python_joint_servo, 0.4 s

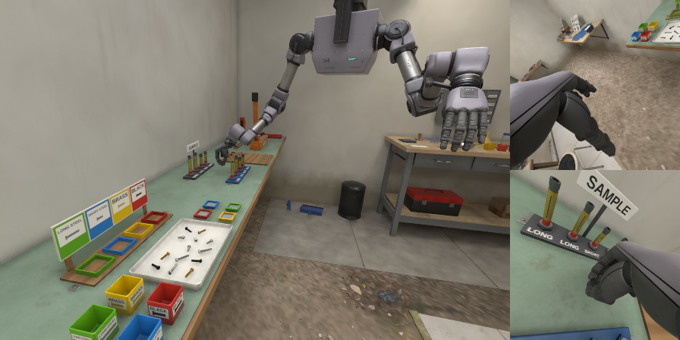R joints -8 23 66 -16 -61 102, 296 -568 55, -1 0 -100, -1 -100 0, 12, tips 15 32 124, 21 59 125, 5 60 125, -12 43 56, -28 40 51. L joints 25 25 91 25 -79 1, 592 425 353, 0 0 -100, -100 0 0, 96, tips 15 12 123, 26 -105 124, 5 -106 125, -16 -106 122, -40 -102 103. Torso joints 717. Base. Camera 1376 327 464, -81 -50 -31, -53 85 2
right.servo_j([-0.143, 0.396, 1.155, -0.287, -1.072, 1.778])
right.gripper.move(0.012)
right.move_thumb(0.015, 0.032, 0.124)
right.move_index(0.021, 0.059, 0.125)
right.move_middle(0.005, 0.060, 0.125)
right.move_ring(-0.012, 0.043, 0.056)
right.move_little(-0.028, 0.040, 0.051)
left.servo_j([0.429, 0.434, 1.594, 0.433, -1.375, 0.010])
left.gripper.move(0.096)
left.move_thumb(0.015, 0.012, 0.123)
left.move_index(0.026, -0.105, 0.124)
left.move_middle(0.005, -0.106, 0.125)
left.move_ring(-0.016, -0.106, 0.122)
left.move_little(-0.040, -0.102, 0.103)
torso.move(0.717)
base.move(0.000, 0.000, 0.000)

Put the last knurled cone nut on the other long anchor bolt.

right.servo_j([-0.316, 0.468, 1.362, -0.228, -0.826, 1.412])
right.gripper.move(0.000)
right.move_thumb(0.016, 0.041, 0.122)
right.move_index(0.021, 0.054, 0.124)
right.move_middle(0.005, 0.057, 0.124)
right.move_ring(-0.012, 0.042, 0.056)
right.move_little(-0.027, 0.040, 0.051)
left.servo_j([0.430, 0.434, 1.594, 0.432, -1.375, 0.010])
